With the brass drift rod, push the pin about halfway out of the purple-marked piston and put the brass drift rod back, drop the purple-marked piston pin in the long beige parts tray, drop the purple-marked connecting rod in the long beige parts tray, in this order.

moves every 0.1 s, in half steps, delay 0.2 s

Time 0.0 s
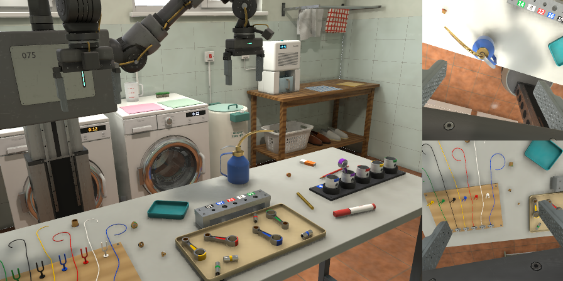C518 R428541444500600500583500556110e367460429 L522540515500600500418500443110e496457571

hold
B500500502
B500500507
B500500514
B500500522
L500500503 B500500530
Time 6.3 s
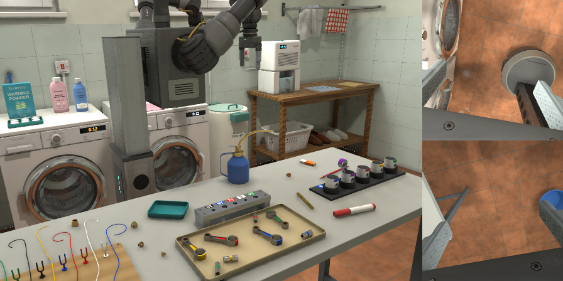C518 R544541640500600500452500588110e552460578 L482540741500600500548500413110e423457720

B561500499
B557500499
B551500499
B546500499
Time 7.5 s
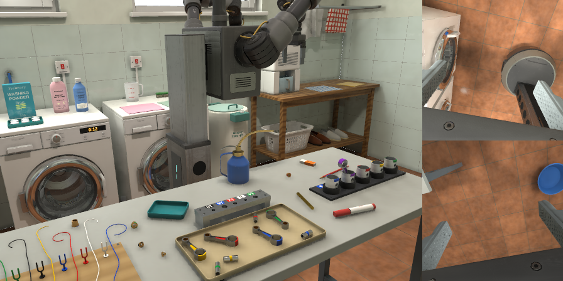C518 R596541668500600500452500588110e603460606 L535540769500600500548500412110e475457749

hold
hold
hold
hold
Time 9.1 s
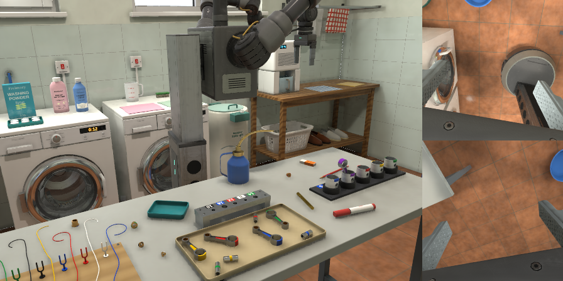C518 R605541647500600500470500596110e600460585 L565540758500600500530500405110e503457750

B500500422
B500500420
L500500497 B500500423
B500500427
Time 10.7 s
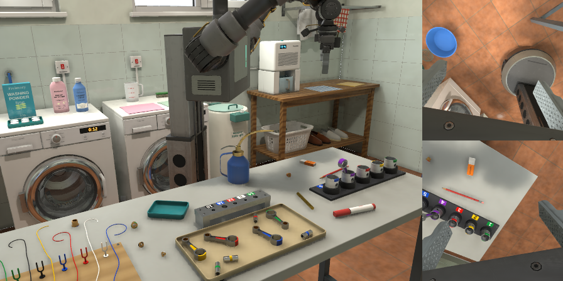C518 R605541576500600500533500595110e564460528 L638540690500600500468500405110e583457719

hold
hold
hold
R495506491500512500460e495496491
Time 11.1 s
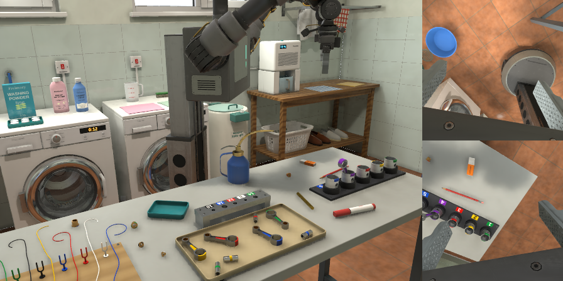C518 R605541576500600500533500595110e564460529 L638540690500600500468500405110e583457719

R491516478500528500460e493496480
R487526462500544500460e497508462
R481532450500558500464
R478536443500566500500
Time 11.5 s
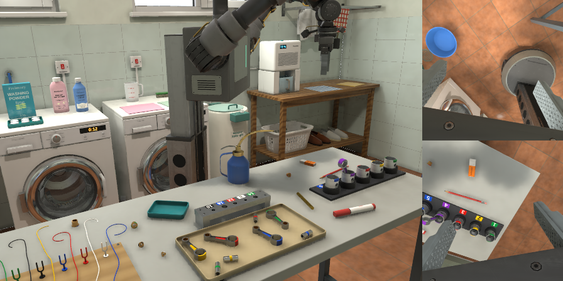C518 R604542574500600500542500591092e564459527 L638540690500600500468500405110e583457719

R480538444500566500500
R480538444500568500500
R479536446500568500500
R479536446500568500500
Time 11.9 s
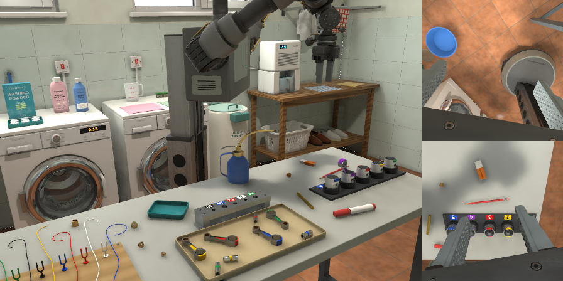C518 R600550563500600500578500562056e564465514 L638540690500600500468500405110e583457719

R478538443500568500500e486524446
R478538443500568500500e479508456
R478538443500568500500e477510457
R479536446500566500500e481522453
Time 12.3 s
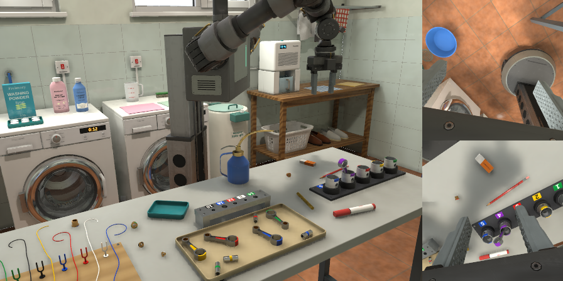C518 R595558551500600500599500516056e562472501 L638540690500600500468500405110e583457719

R477538444500568500500e481530450
R478538443500570500500
R478538443500568500500
R480538444500568500500
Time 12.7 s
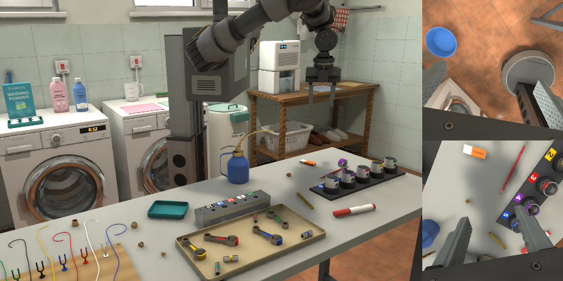C518 R590567539500600500594500466056e557476491 L638540690500600500468500405110e583457719

R479538446500568500500
R479536446500566500500
R478538443499568502500e470528457
R477538444499568502500e471526462
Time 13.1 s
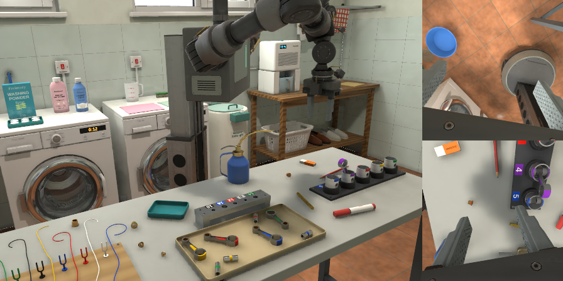C518 R586575527500600501564500423056e552483480 L638540690500600500468500405110e583457719

R477538444498568499500e467530462
R479538446498566499500e467530464
R480538444500568500500
R480536444500568500500
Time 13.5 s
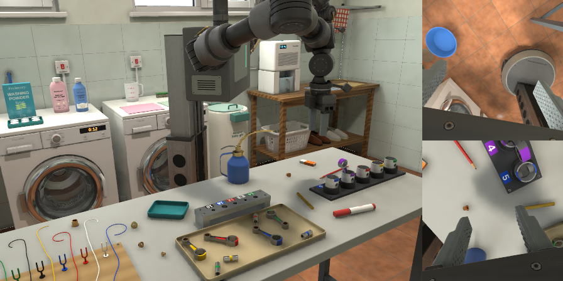C518 R581583514500600500518500402056e545490471 L638540690500600500468500405110e583457719

R478538443500568500500
R480538444500566500500
R478538443500568500500
R479536446498568499500
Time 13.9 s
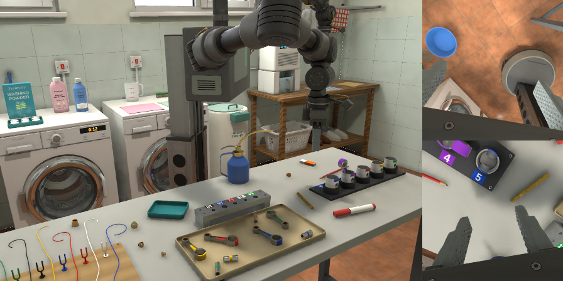C518 R577592502500600500468500405056e537497464 L638540690500600500468500405110e583457719

R479538446498568499500
R479538446500566500500
R479536446500564500500
R483530454500554500500
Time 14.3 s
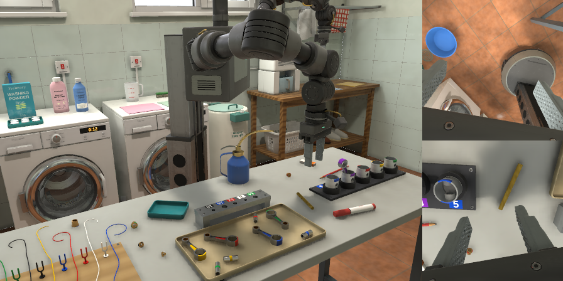C518 R572600490500600500425500434056e528505457 L638540690500600500468500405110e583457719

R485524463500544500500
R491518475500532500500
R495512484498520499500
R498504493498510499500
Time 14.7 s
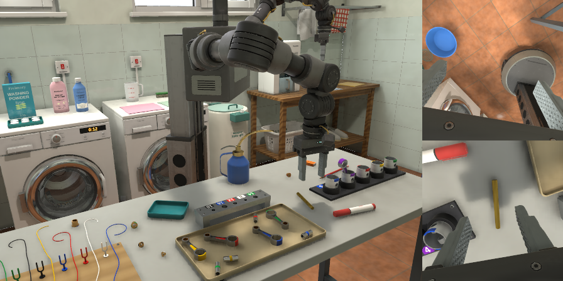C518 R568607480500600501405500470056e520511454 L638540690500600500468500405110e583457719

hold
hold
R500500500
R499502502500500500474
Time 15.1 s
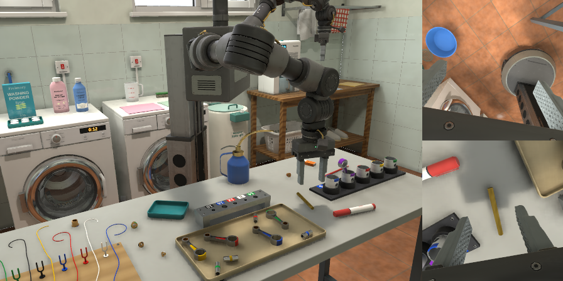C518 R567608478500600500402500480056e519512453 L638540690500600500468500405110e583457719

R497516513
R496534525
R496552535
R496564538500502500500e534532511
R498562526
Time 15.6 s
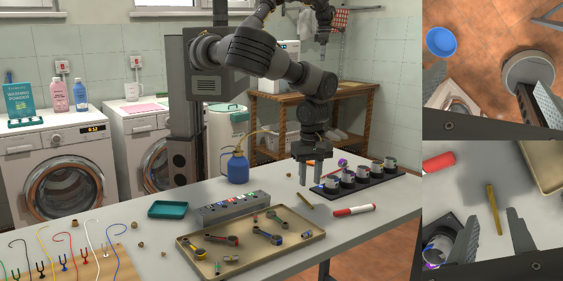C518 R567612481500600500402500480030e521514454 L638540690500600500468500405110e583457719

R499554512
R499540502
R498526499
R498512499
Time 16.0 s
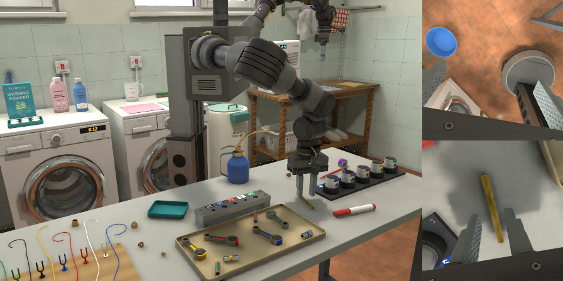C518 R567625486500600500402500481030e526521456 L638540690500600500468500405110e583457719

hold
R500500500
hold
R500500500500500500470
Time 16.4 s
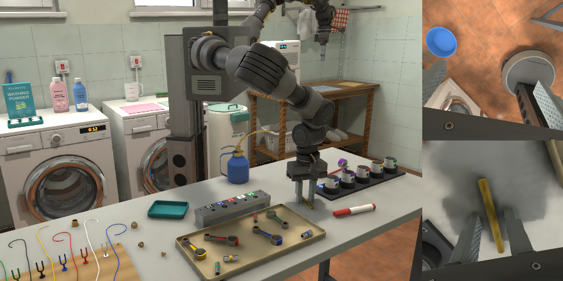C518 R566629486500600500402500481030e527523456 L638540690500600500468500405110e583457719

hold
hold
hold
hold
hold
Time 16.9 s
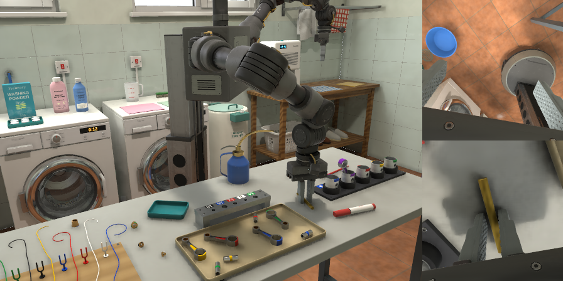C518 R566629486500600500402500481009e527523456 L638540690500600500468500405110e583457719

R500496500
R500482500
R500464500
R504448501500498500500
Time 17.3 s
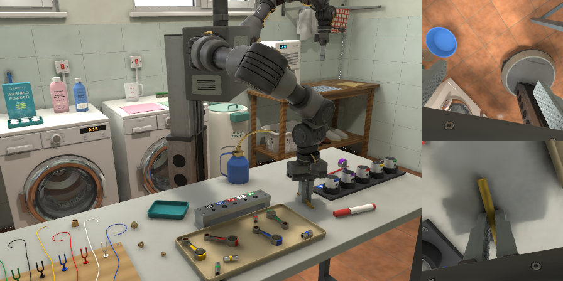C518 R566628486500600500402500481009e527523456 L638540690500600500468500405110e583457719

R513440500500496500500
R540446493499488502500e524464511
R568458487500480503500e547468521
R589464483500474503500e558472527
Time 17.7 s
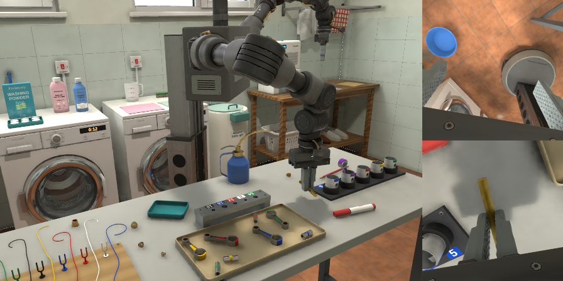C518 R568617486501600500402501478009e525518455 L638540690500600500468500405110e583457719

R598466485500472500500e561472532
R584472486498476499500
R570474488500480497500
R547482491500486497500
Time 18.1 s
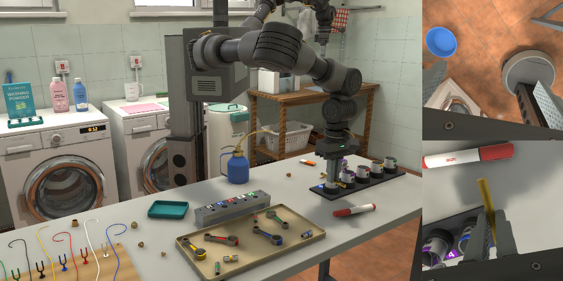C518 R587610482499600500408499460009e537511461 L638540690500600500468500405110e583457719

R529490495500490500500
R515496497
hold
hold
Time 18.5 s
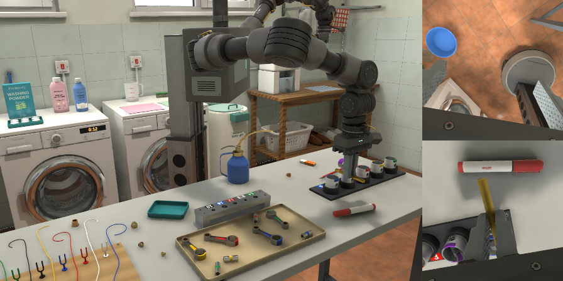C518 R597606481500600500413500451009e544509466 L638540690500600500468500405110e583457719

hold
hold
hold
R517510508
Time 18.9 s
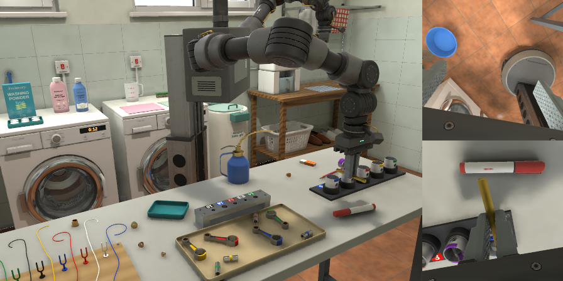C518 R597606481500600500413500451009e545509466 L638540690500600500468500405110e583457719

R537524518
R558534527
R567540531
R568542533498500499500
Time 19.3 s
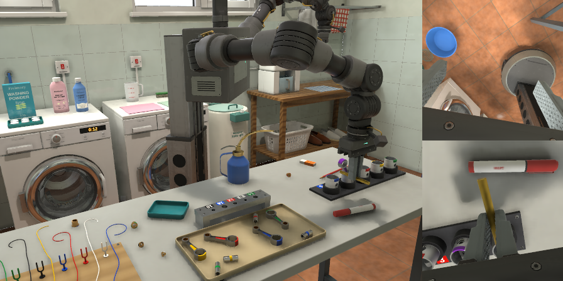C518 R602610483499600500413500451009e549511469 L638540690500600500468500405110e583457719

R558538530
R533530526
R510522520
R500510510
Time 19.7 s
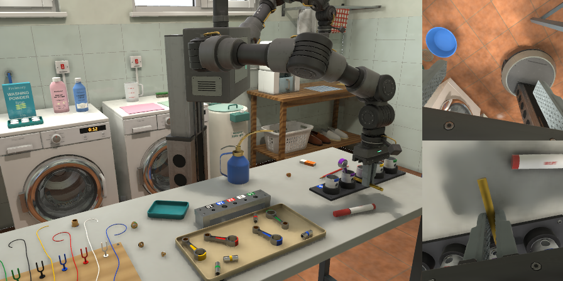C518 R616618490499600500413500451009e562519480 L638540690500600500468500405110e583457719

hold
hold
hold
R500498503
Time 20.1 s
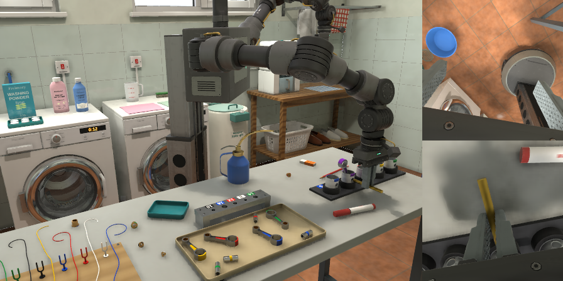C518 R616621492500600500413500451009e563521482 L638540690500600500468500405110e583457719

R498498506
R497500508
R495500506
R494500508
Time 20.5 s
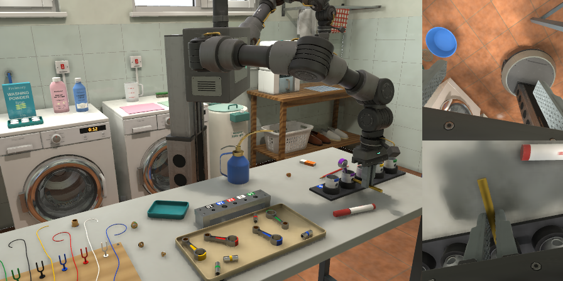C518 R616620492500600500413500451009e563521482 L638540690500600500468500405110e583457719

R495498509
R494498511
R494498511
R494500511
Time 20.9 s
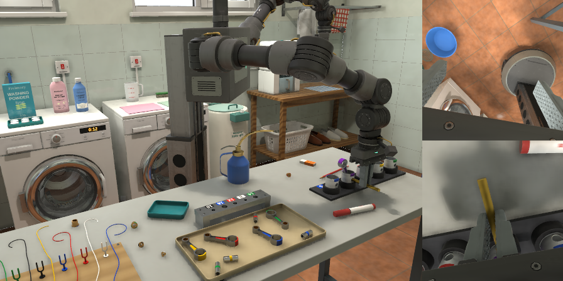C518 R615620494500600500413500451009e563521482 L638540690500600500468500405110e583457719

R495500509
R494500508
R494500508
R495500509
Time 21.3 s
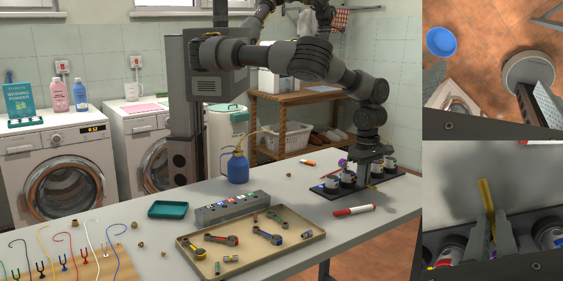C518 R614621496500600500413500451009e563521481 L638540690500600500468500405110e583457719

hold
R499498502
hold
hold
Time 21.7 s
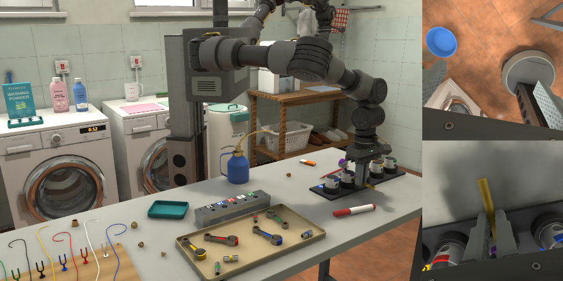C518 R613621498500600500413500451009e563521481 L638540690500600500468500405110e583457719

R507500488
R514500475
R518500466
R519498462e508496509
R520496457
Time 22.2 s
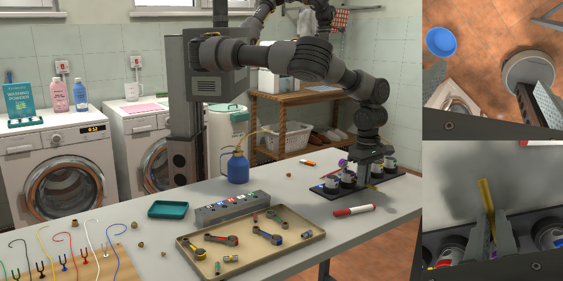C518 R614621495500600500413500451009e563521482 L638540690500600500468500405110e583457719

R516490459
R490480474500504500500
R459468488500510500500
R422460496500514500500
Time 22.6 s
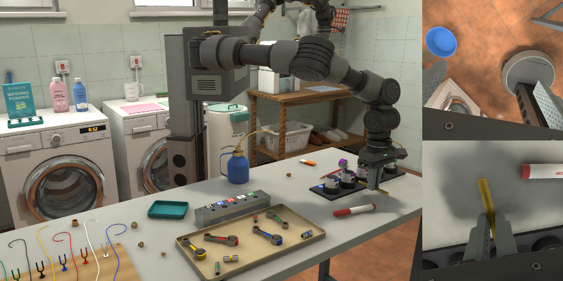C518 R618620486500600500413500451009e564521483 L638540690500600500468500405110e583457719

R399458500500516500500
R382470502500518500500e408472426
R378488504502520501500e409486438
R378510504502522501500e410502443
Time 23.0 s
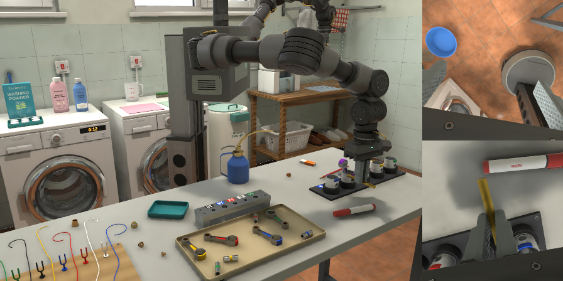C518 R604612485500600499409500460009e552514471 L638540690500600500468500405110e583457719

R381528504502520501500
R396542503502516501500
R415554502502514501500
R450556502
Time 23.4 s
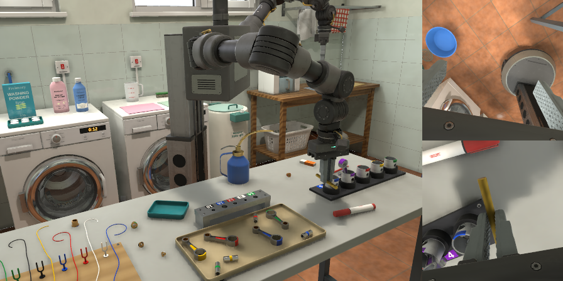C518 R578613486501600500403501474000e532514458 L638540690500600500468500405110e583456720

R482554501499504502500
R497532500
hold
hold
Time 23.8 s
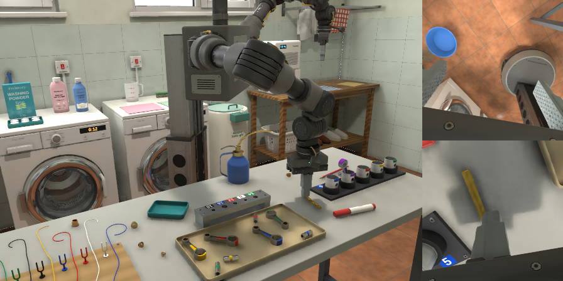C518 R566625486500600500402500481000e526522456 L638540690500600500468500405110e583456720

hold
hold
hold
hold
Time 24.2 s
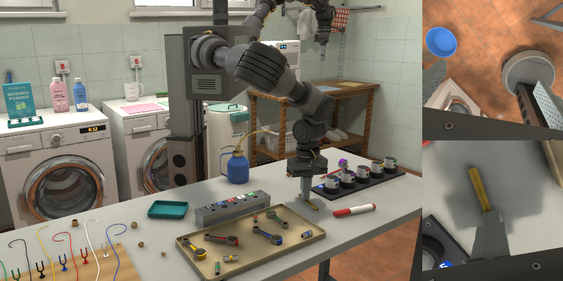C518 R566626486500600500402500481000e526523456 L638540690500600500468500405110e583456720

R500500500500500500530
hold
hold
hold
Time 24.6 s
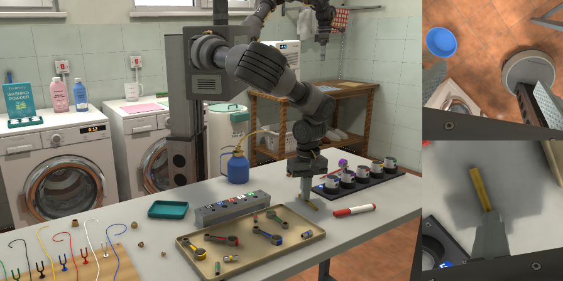C518 R566626486500600500402500481000e526523456 L638540690500600500468500405110e583456720

hold
hold
R500494500
R500476500
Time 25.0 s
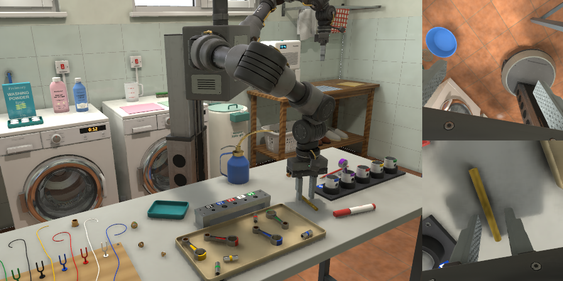C518 R566626486500600500402500481030e526523456 L638540690500600500468500405110e583456720

R500458500
R499442502
R502442507
R513456520500496500500
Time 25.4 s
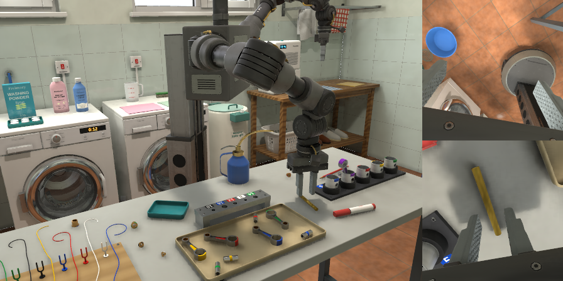C518 R566621486500600500402500481030e525520455 L638540690500600500468500405110e583456720

R524474541500490500500
R536488568499486502500e569488528
R547496589502482501500e591490545
R560498599502480501500
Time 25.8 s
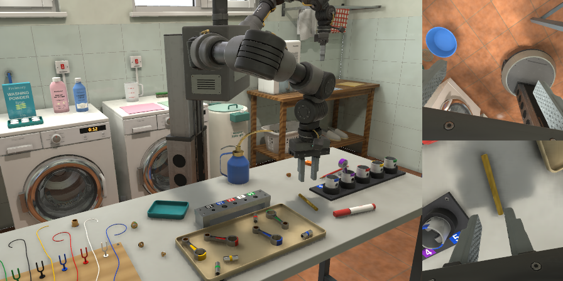C518 R569611491501600500403500477030e527515456 L638540690500600500468500405110e583456720

R569498591500478500500
R586494572500478500500
R591494545500480500500
R585496518501486498500
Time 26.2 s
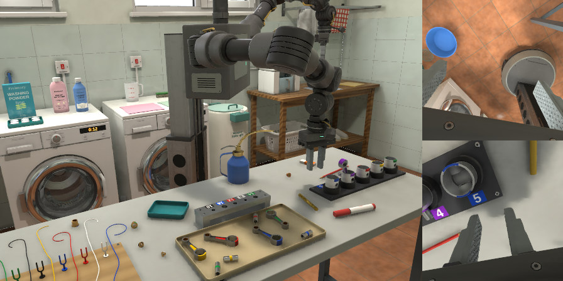C518 R581611510500600500407500463030e548514468 L638540690500600500468500405110e584456720

R567496499501490498500
R548496494501494498500
R529498495500496500500
hold
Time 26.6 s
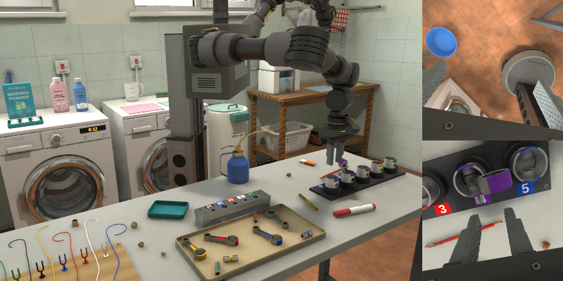C518 R599610516500600500412500453030e560514478 L638540690500600500468500405110e584456720

R503500500
hold
hold
R498516499501498498500 Le495508496
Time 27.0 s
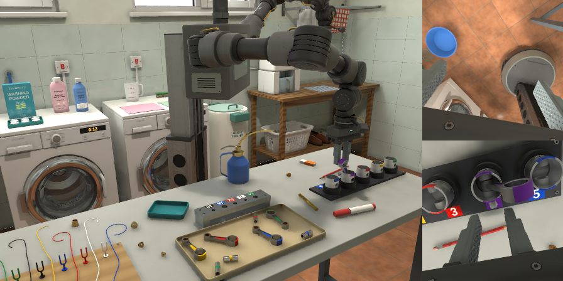C518 R603609515499600500413499451030e562514480 L638540690500600500468500405110e584456720

R498534499
R498542499500498500500
R501538498
R498534499500498500500
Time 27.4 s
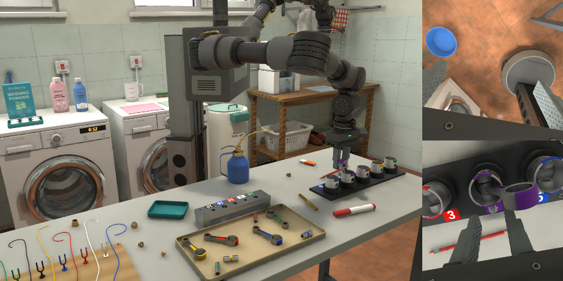C518 R603614515500600501413500450030e561517480 L638540690500600500468500405110e583457719

R500522500
R500512500
hold
hold
